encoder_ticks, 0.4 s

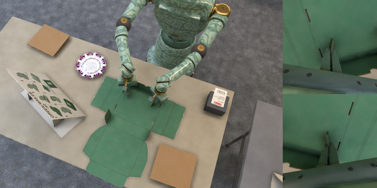R joints 111 11 -97 44 121 -93 34, 739 -128 804, 16 4 -99, 45 -89 3, 2. L joints 107 -3 -84 27 112 -96 29, 744 60 802, 16 -7 -98, -51 -86 -2, 2. Torso joints 143. Base. Camera 1295 167 2140, -38 -14 -91, -37 93 1
3308,2168,949,2549,3420,990,2439,2,3263,2011,1090,2356,3322,951,2375,2,143,0,0,2048

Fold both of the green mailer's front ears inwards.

3317,2185,928,2542,3414,1001,2643,36,3267,2006,1088,2303,3313,945,2561,36,143,0,0,2048
